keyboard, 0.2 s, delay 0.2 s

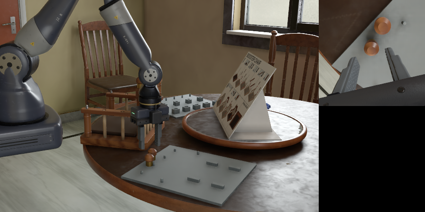R -27 453 1180, -1 100 0, 86 0 51, 45. Base. Camera 535, 0 27 96, 100 -1 0

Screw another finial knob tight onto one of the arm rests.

> a1 f7 w1
